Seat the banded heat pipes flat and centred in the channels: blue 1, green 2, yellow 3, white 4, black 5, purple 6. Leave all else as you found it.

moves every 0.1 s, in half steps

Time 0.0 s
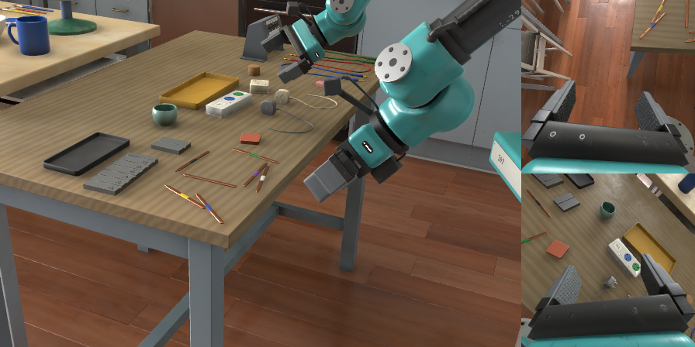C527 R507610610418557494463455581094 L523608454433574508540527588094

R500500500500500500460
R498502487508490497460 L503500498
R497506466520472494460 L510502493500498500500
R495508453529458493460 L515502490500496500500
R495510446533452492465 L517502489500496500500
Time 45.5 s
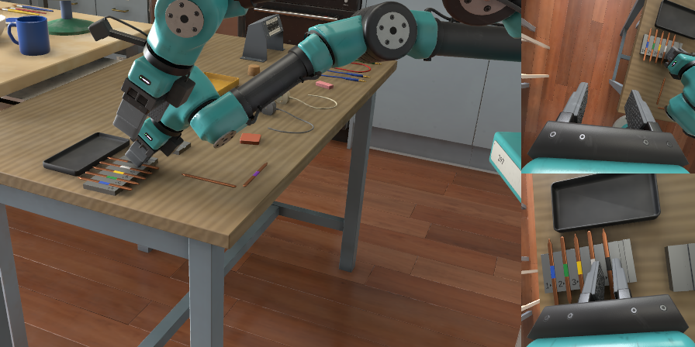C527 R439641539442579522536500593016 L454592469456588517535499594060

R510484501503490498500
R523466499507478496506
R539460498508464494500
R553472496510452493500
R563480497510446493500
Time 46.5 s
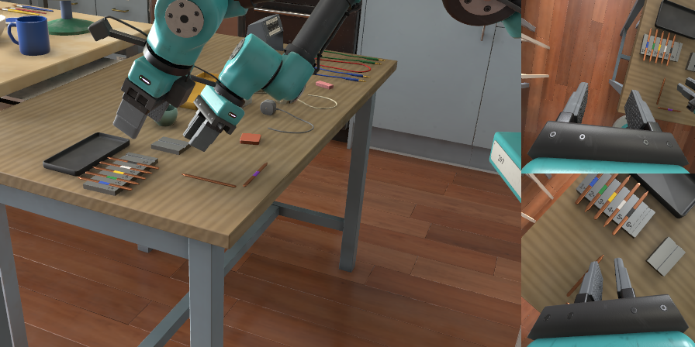C527 R471631538445581480450488586022 L454592469456588517535499594060

R579506500495446496500
R570508501493454497500
R562510502493462497500
R556512501495466496500
R558520500497464492500
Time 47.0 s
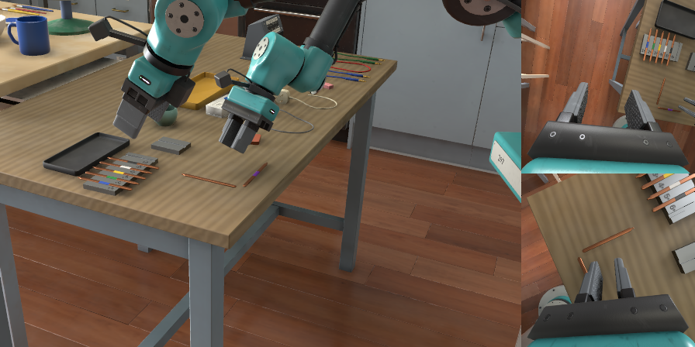C527 R488633537460581457420493560022 L454592469456588517535499594060

R563526501501460490500
R555534504501464487500
R548544504501468487500
R525532505500482493500
R506512501499494496500
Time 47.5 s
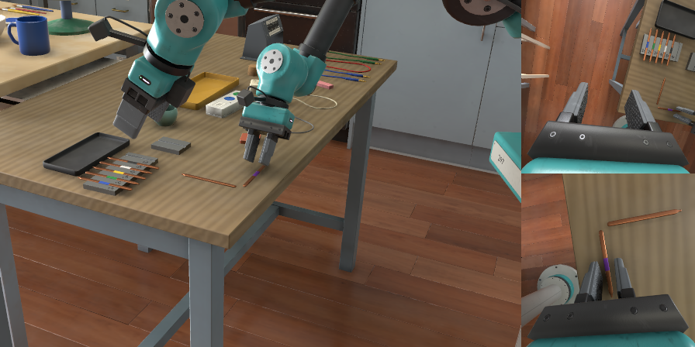C527 R500641538478584450408499538022 L454592469456588517535499594060

R500504500
hold
hold
R502508499500498500500
R503516498
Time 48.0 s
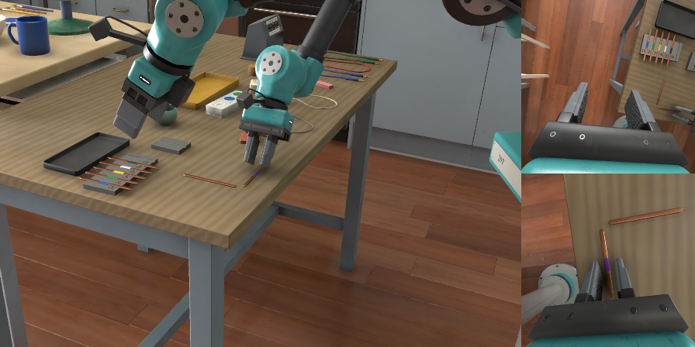C527 R500642538480584450407500537022 L454592469456588517535499594060

R503516498500498500500
R500512500
hold
hold
R500506500501500502478
hold
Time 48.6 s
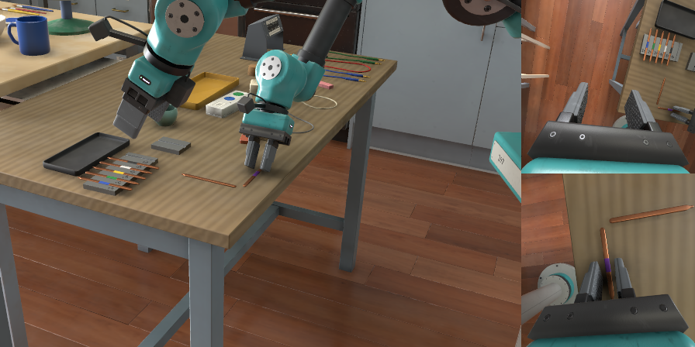C527 R500644538480584449407500537022 L454592469456588517534499594060

hold
hold
hold
hold
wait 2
R487484502501508504500
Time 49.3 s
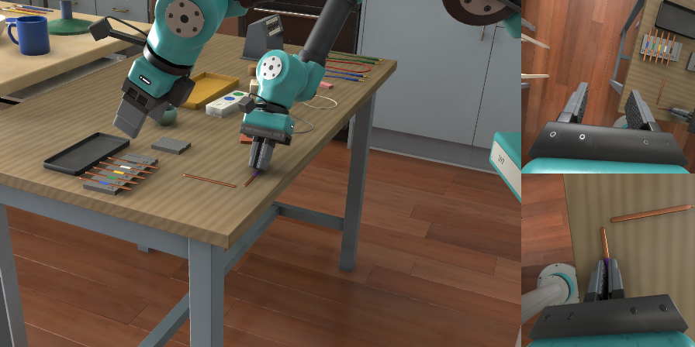C527 R500644538480584450407500537006 L454592469456588517535499594060

R473462503500518507500
R458454502499528510500
R446464502499536510500
R444474506503536508500
R448480506504532507500
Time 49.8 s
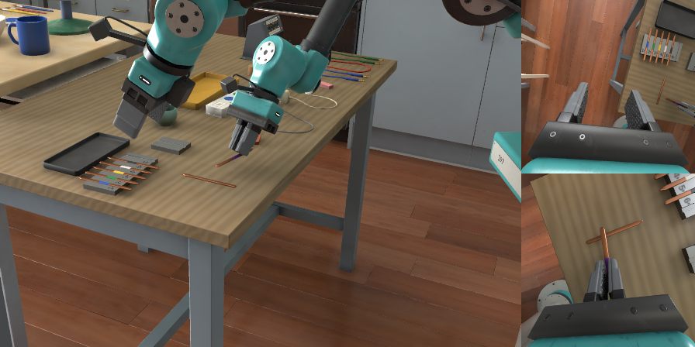C527 R489635539461582458420493560006 L454592469456588517534499594060

R450486504505532504500
R452490503506530501500
R453492505507532500500
R437492506507544500500
R419494508506556498500
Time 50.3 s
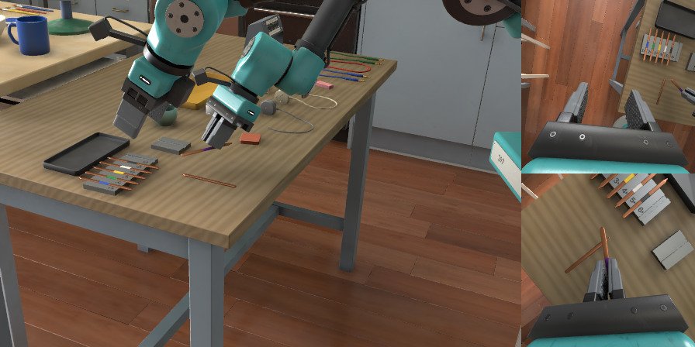C527 R474632540449583477444489582006 L454592469456588517535499594060

R416498510503562498500
R417500509502566499500
R418504511498566501500
R424508512494562502500
R431514512489558502500
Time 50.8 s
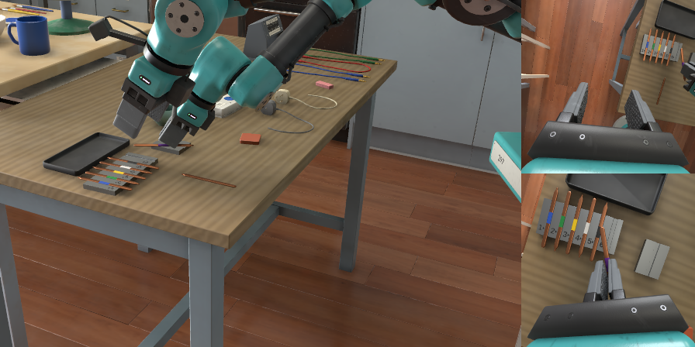C527 R454633543446584505493490599006 L454592469456588517534499594060

R440520511489554505500
R451528509491544504500
R466534506492532503500
R479526504495520503500
hold
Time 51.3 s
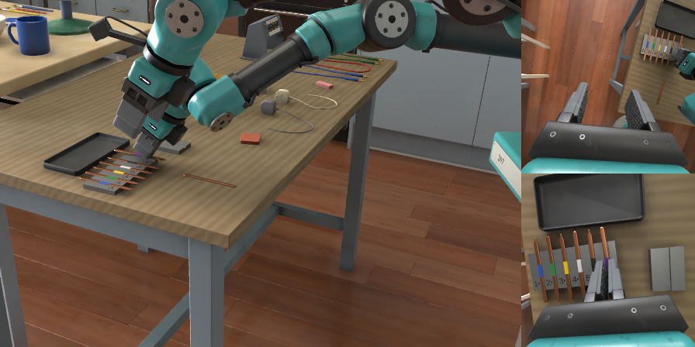C527 R441641545449584519534500594006 L454592469456588517534499594060

hold
hold
hold
R500502500500502500500
R500504500
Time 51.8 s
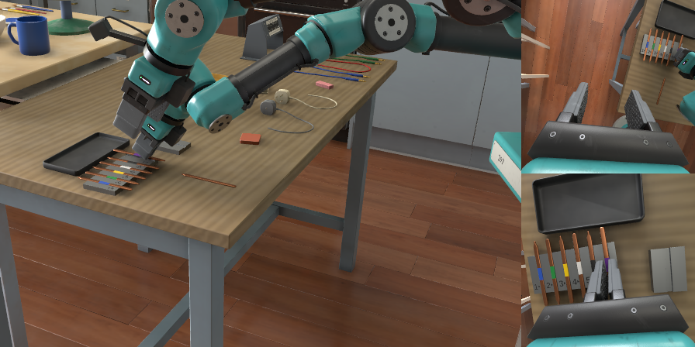C527 R441641545449584520536500593006 L454592469456588517535499594060

R500506500
R500504500500500500510
hold
hold
hold
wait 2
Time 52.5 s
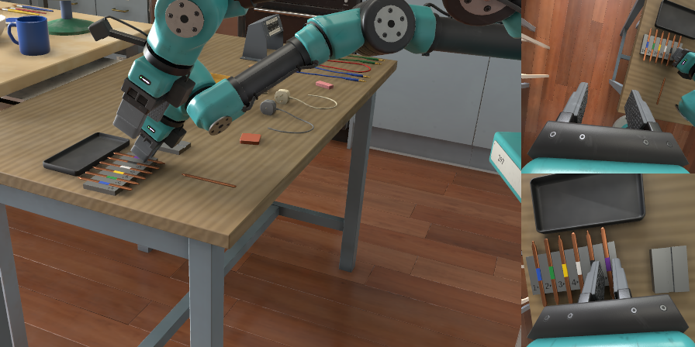C527 R441641545449584520536500593016 L454592469456588517535499594060

R501480502
R502458506500500500540
R503436519500500500540
R508428533499500498538
R512430550
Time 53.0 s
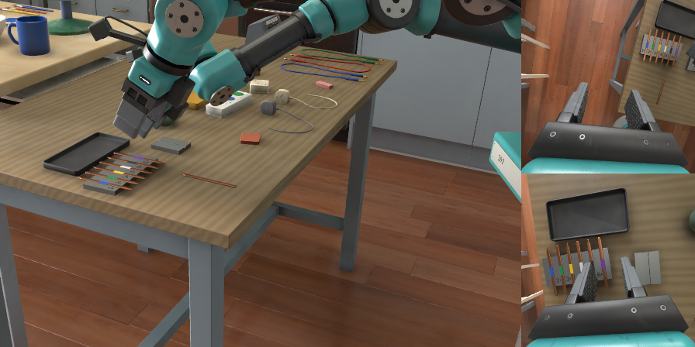C527 R442627551449584519535500594045 L454592469456588517535499594060

R513442559
R511460553
R510476537
R506492520
hold
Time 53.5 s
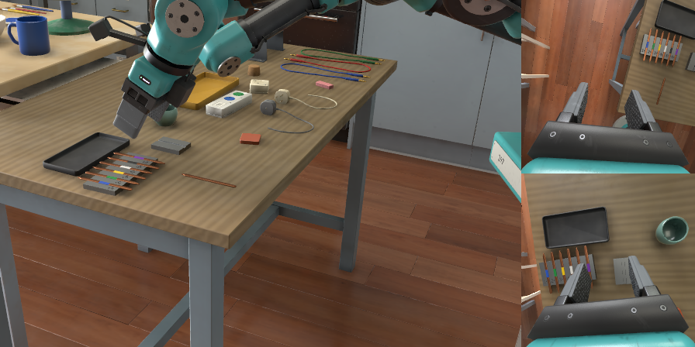C527 R444619561449584519535500594060 L454592469456588517534499594060

R500502500
hold
hold
hold
hold
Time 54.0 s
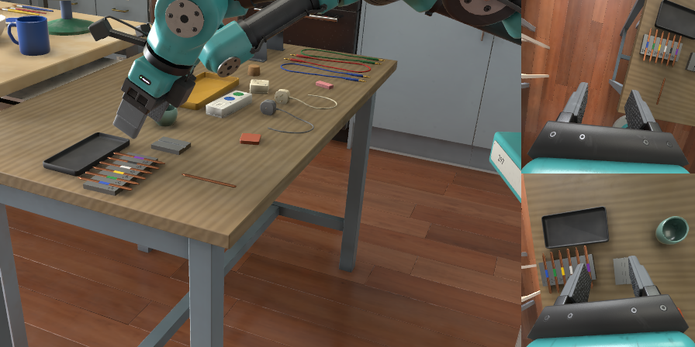C527 R444619561450584519535500593060 L454592469456588517535499594060

hold
hold
hold
hold
hold
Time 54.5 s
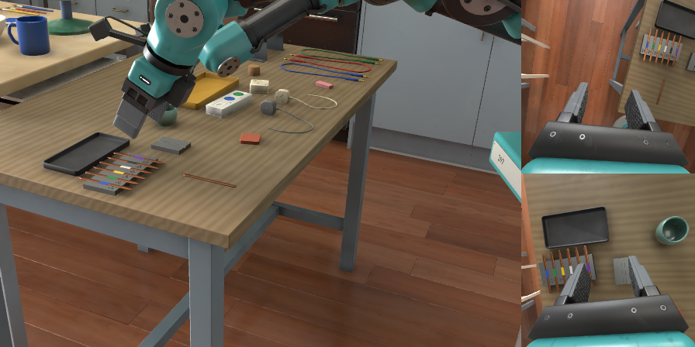C527 R444619561450584519536500593060 L454592469456588517535499594060

done
